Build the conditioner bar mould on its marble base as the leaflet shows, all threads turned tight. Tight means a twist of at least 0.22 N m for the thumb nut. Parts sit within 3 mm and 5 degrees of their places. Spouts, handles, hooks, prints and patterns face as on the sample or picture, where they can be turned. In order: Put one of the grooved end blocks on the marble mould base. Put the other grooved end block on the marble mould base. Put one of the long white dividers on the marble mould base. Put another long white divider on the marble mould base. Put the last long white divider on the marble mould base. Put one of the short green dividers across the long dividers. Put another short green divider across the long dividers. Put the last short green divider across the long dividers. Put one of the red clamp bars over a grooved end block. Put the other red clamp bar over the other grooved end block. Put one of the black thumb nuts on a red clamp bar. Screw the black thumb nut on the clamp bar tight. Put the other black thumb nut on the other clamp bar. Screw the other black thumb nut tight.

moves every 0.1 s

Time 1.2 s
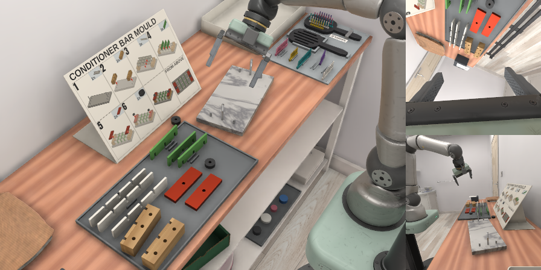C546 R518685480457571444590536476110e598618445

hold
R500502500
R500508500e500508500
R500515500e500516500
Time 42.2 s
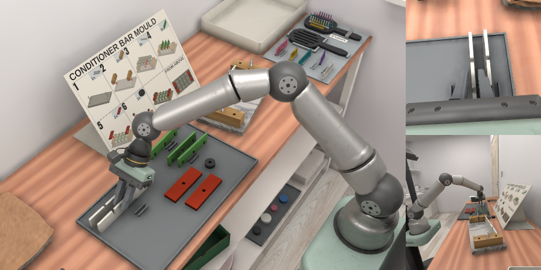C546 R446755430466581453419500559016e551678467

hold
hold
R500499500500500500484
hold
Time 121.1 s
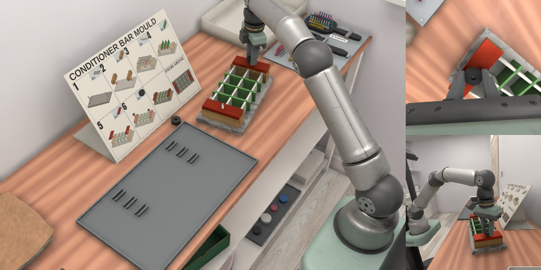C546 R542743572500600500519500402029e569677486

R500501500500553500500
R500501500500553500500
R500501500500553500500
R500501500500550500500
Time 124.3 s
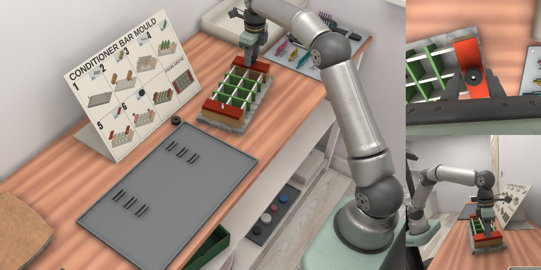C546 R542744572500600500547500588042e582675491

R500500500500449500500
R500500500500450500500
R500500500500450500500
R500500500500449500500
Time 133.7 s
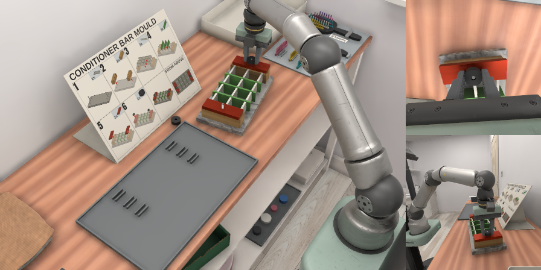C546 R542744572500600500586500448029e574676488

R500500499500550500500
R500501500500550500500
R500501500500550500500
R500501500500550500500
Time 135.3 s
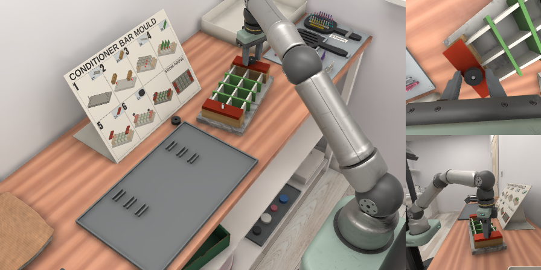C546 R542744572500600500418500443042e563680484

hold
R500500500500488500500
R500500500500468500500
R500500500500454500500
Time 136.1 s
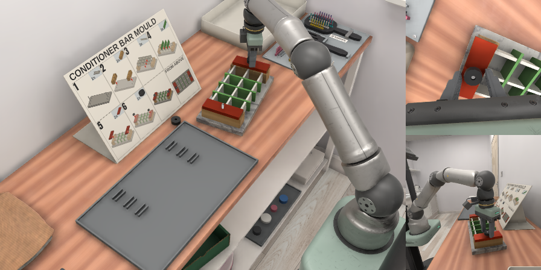C546 R542744572500600500512500401042e569677486

R500500500500449500500
R500500500500450500500
R500500500500450500500
R500500500500449500500
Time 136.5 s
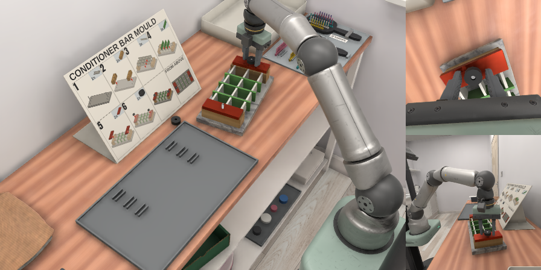C546 R542744572500600500578500438042e573676487

R500500500500449500500
R500500500499450500500
R500500500499450500500
R500500500500450500500
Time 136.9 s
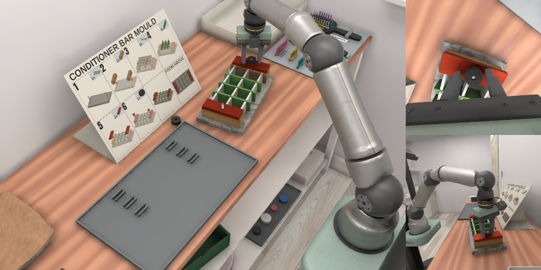C546 R542744572500600500599500510042e577675489

R500500500500449500500
R500500500500449500500
R500500500500450500500
R500500500500450500500
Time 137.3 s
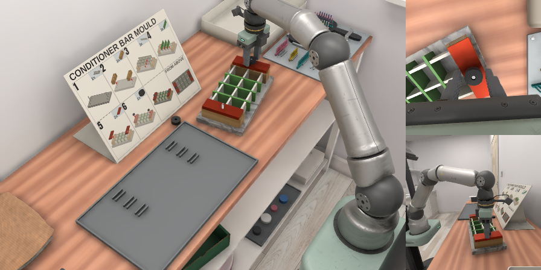C546 R542744572500600500564500577042e581675491

R500500500500450500500
R500500500500450500500
R500500500500450500500
R500500500500449500500
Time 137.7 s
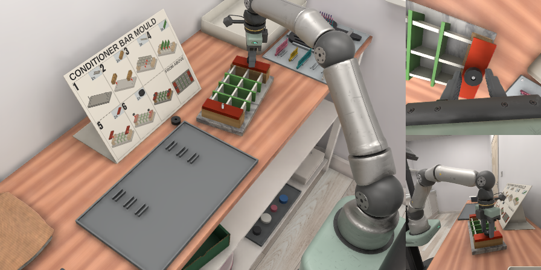C546 R542744572500600500492500600042e584675493

R500500500500449500500
R500500500500461500500
R500500500500482500500
hold
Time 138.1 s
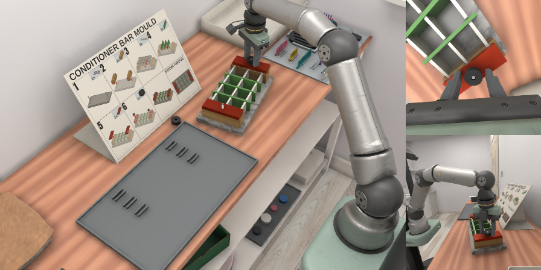C546 R542744572500600500449500586042e587675494

hold
R500500500500500500460
R500500500500500500460
R500500500500500500470
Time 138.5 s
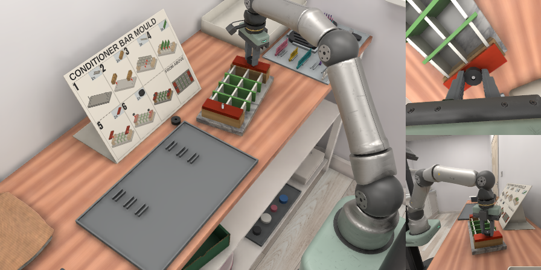C546 R542744572500600500449500586029e587675494

hold
R500500500500504500500
R500500500500521500500
R500500500500539500500
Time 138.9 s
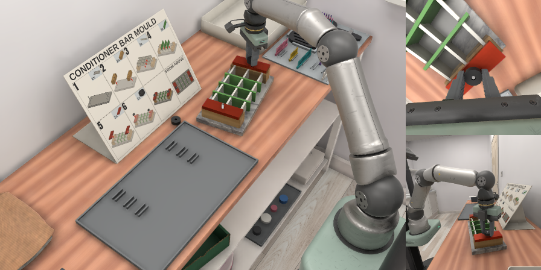C546 R542744572500600500469500595029e586675494

R500500500500547500500
R500500500500549500500
R500500500500549500500
R500500500500549500500
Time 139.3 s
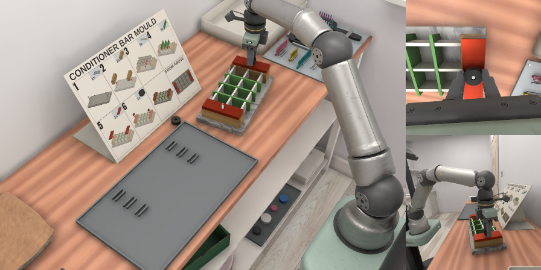C546 R542744572500600500542500591029e583675492

R500500500500549500500
R500500500500549500500
R500500500500549500500
R500500500500549500500
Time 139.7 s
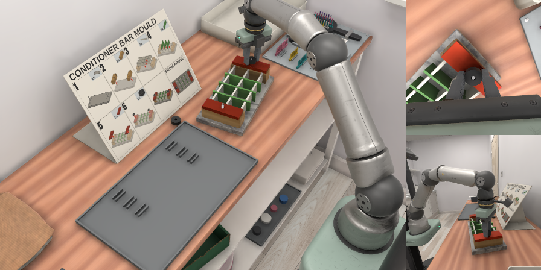C546 R542744572500600500593500538029e579675490

R500500500500549500500
R500500500500549500500
R500500500500548500500
R500500500500549500500
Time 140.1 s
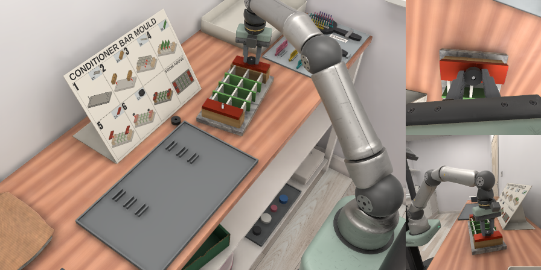C546 R542744572500600500594500465029e575675489

R500500500500549500500
R500500500500549500500
R500500500500549500500
R500500500500549500500
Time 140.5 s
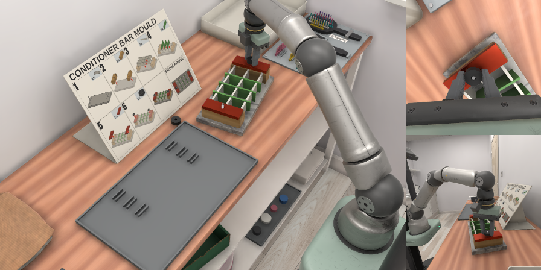C546 R542744572500600500544500410029e572676487

R500500500500549500500
R500500500500545500500
R500500500500528500500
hold
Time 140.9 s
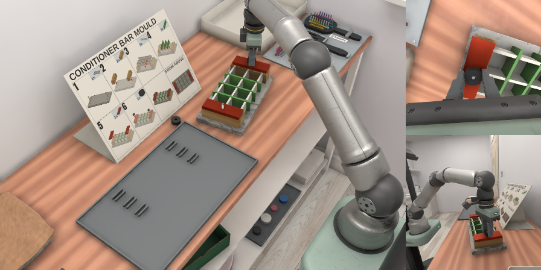C546 R542744572500600500493500400029e569677486

hold
hold
R500500500500511500500
R500500500500522500500
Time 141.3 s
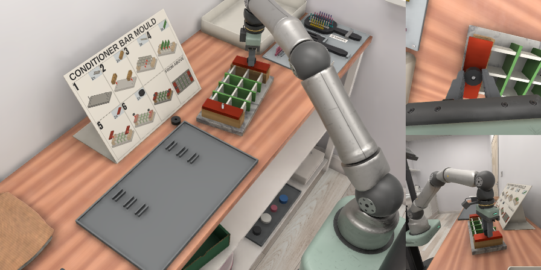C546 R542744572500600500482500402029e568677486

R500500500500523500500
R500500500500519500500
R500500500500516500500
R500500500500513500500
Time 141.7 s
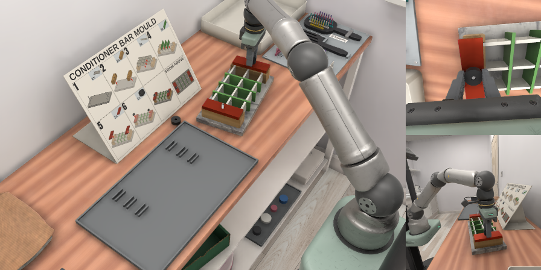C546 R542744572500600500459500409029e567678485

R500500500500508500500
hold
hold
R500500500500502500512
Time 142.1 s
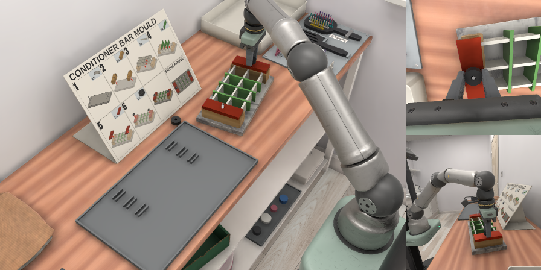C546 R542744572500600500454500411029e566678485

hold
hold
hold
hold
hold
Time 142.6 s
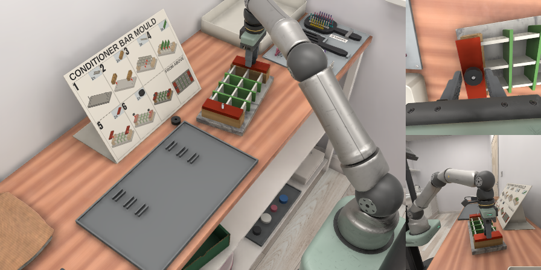C546 R542744572500600500453500412041e566678485

R500489500
R498477498500498500500
R492475493500492500500
R485481488500485500500
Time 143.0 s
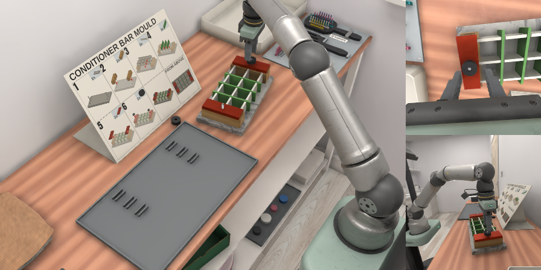C546 R540736570500600500461500408041e567677484

R480490483500478500500
R478497481500475500500
R477500480500473500500
R477501480500473500500
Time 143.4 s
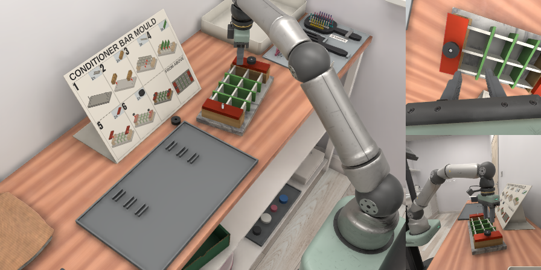C546 R530734562500600500499500400041e566673479

R477500480500473500500
R477501480500473500503
R477501481500473500500
R476501480500473500500
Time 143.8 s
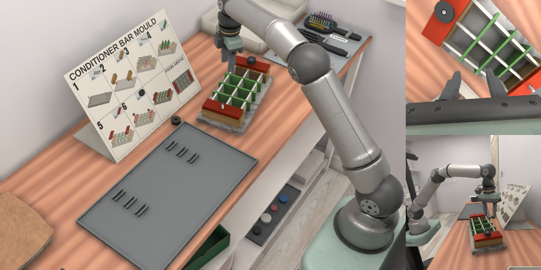C546 R520734553500600501540501408044e565671474

R477501480500473500500
R477501480499473500500
R477501481499473500500
R476501480500473500500
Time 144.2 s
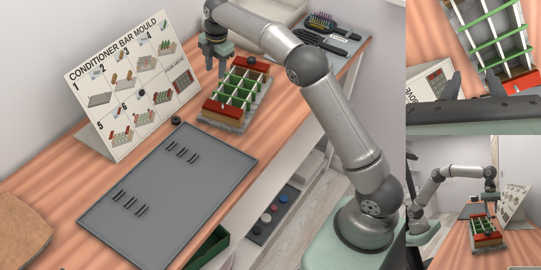C546 R510735544500600500574500432044e563670472

R477500480500473500500
R477500480500473500500
R477501481500473500500
R477501480500473500500
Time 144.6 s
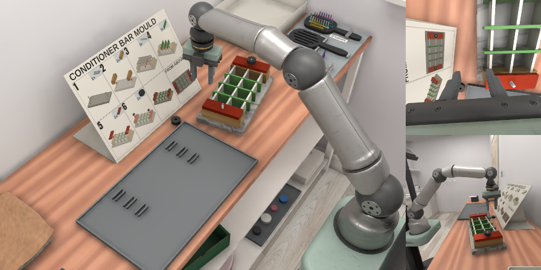C546 R499735535500600500595500469044e561671469

R477501480500473500500
R477501480500473500500
R477503481500473500500
R477505481500473500500
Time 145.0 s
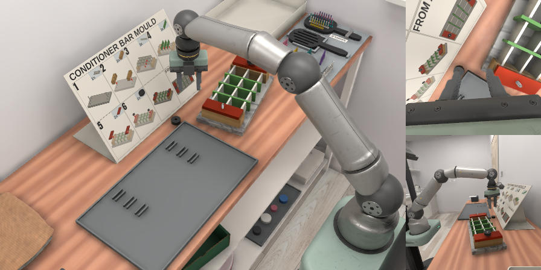C546 R489736526500600500599500510044e558672467

R478509481500473500500
R480514483500473500500
R483520486500473500500
R487524490500473500500
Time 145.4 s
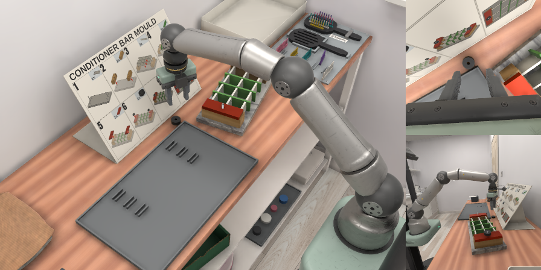C546 R481743519500600500586499550044e554675467

R492524493500475500500
R496523496500479500500
R498520498500486500500
R499517499500493501500
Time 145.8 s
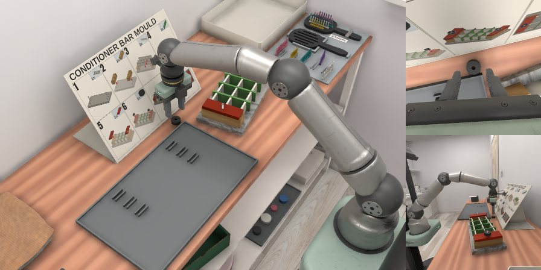C546 R479753518500600500570500572044e553677468

R500510500500497501500
hold
hold
hold
R500505500
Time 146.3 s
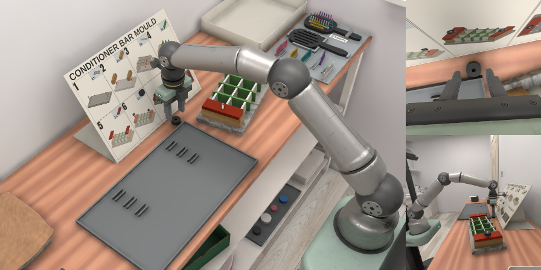C546 R479755518500600500568500573044e553677468

R500511501
R500515501
R500514500
R500512500
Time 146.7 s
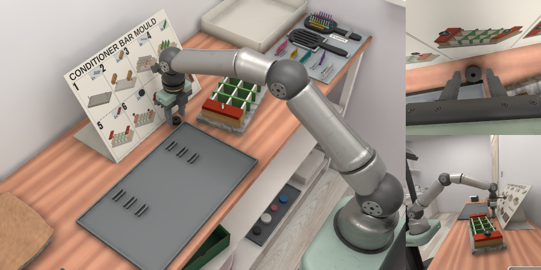C546 R479760518500600500569500573044e552678469

R500509500
R500505500
hold
R500500500500500499460
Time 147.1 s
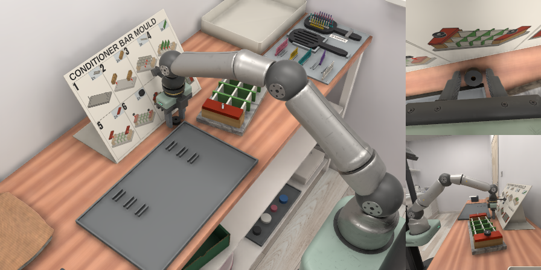C546 R479763518500600500569500573044e551679469

R500500500500500499460
R500500500500500500469
hold
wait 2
R500489500
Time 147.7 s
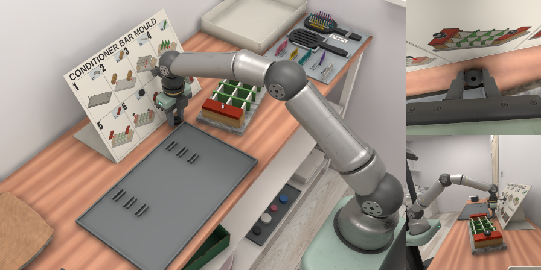C546 R479763518500600500569500573031e551679469

R500478500500499500500
R500476500500492500500
R500480500500484500500
R500481500500478500500
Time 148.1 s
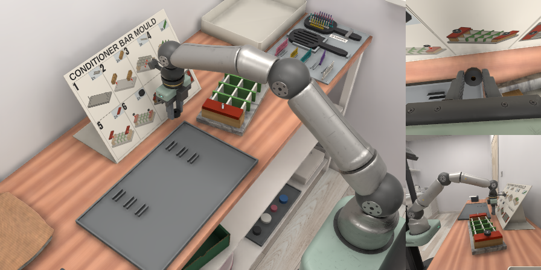C546 R479754518500600500559500581031e553677469

R500481500500474500500
R500483500499472500500
R500483500500471500500
R502483500500471500500
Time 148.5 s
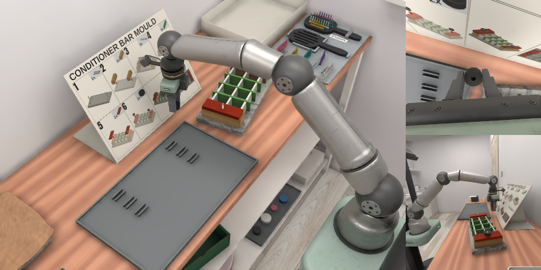C546 R479746518500600500521500598031e556676470

R503483500500472500500
R505484500500472500500
R507485499500472500500
R511486500500472500500
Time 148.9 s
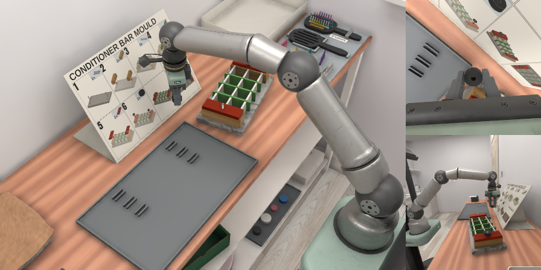C546 R481738518500600500477500597031e559673471

R513489499500472500500
R515491499500472500500
R516493499500472500500
R516496499500472500500
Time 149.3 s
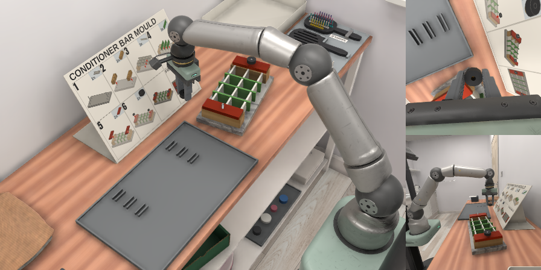C546 R488734517500600500438500579031e566669471

R517498499500472500500
R517498499500472499500
R517499499500471499500
R517499499500471500500
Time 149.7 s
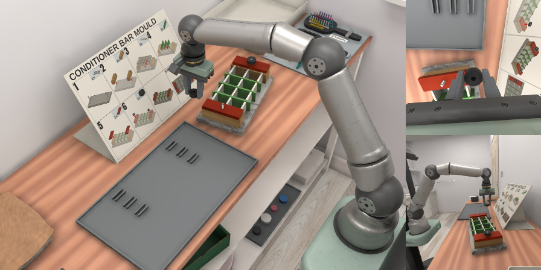C546 R495733517501600500411500545031e573664471

R518499499500472500500
R518499499500472500500
R517500499500472500500
R517499499500472500500
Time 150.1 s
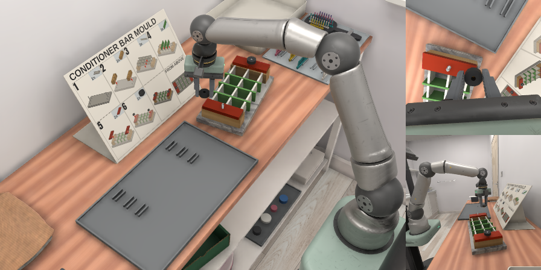C546 R502733517500600500400500509031e580660471

R517499499500472500500
R518500499499472500500
R517501499499473500500
R516502499500477500500
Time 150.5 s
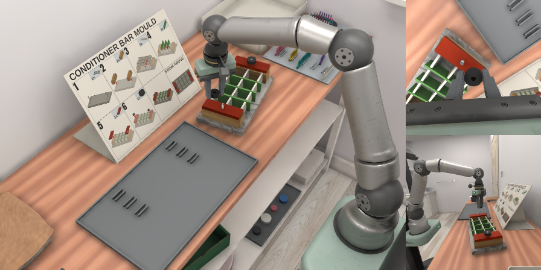C546 R511733516500600500408500461031e587657470

R514505499500482500500
R511510500500489500500
R509514500
R505510500
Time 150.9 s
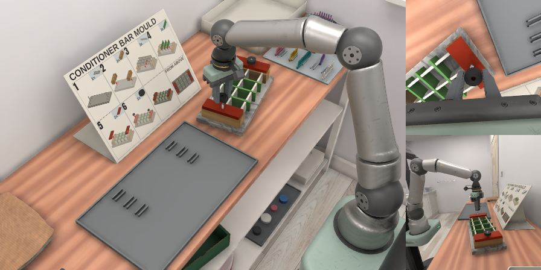C546 R516737516500600500416500445031e590656469

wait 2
R500500500
hold
R500501500
R500502500
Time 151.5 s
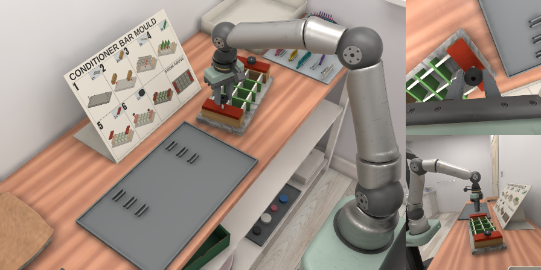C546 R516738516500600500416500446031e590656469

R500503500
R500504500
R500505500
R500505500
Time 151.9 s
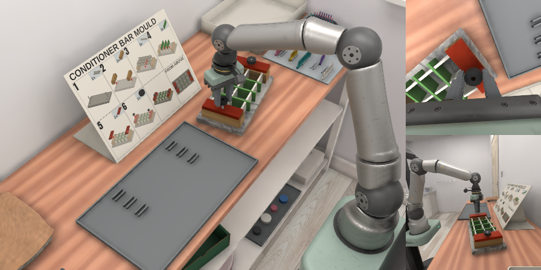C546 R516740516500600500416500446031e590656470

R500506500
R500506500
R500506500
R500505500
